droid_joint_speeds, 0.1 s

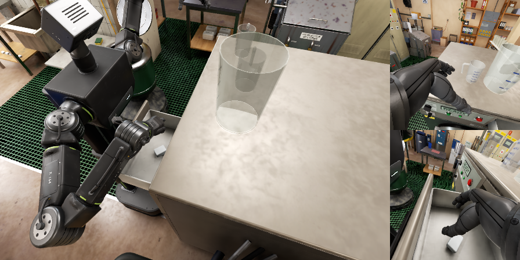R joints 77 61 -59 137 112 -65 15, 309 -83 1303, -32 18 -93, 40 92 4, 58, tips 13 4 105, 20 74 106, 6 75 106, -8 34 55, -18 32 50. L joints 33 119 19 115 124 -66 81, 364 271 1596, 37 -65 -67, -88 -48 -1, 81, tips 13 10 103, 18 -89 104, 3 -89 105, -11 -90 102, -24 -88 86. Torso joints 928. Camera 603 -439 1927, -18 53 -83, 95 31 -1

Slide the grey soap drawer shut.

[0.70, -0.51, -0.02, -0.09, 0.36, -0.37, 0.04, 0.29, 0.000, 0.000, 0.000, 0.000, 0.000, 0.000, 0.000, 0.000, 0.000, 0.000, 0.000, 0.000, 0.000, 0.000, 0.000, 0.04, -0.01, -0.03, 0.03, -0.01, 0.01, 0.01, 0.00, 0.000, 0.000, 0.000, 0.000, 0.000, 0.000, 0.000, 0.000, 0.000, 0.000, 0.000, 0.000, 0.000, 0.000, 0.000, 0.008]
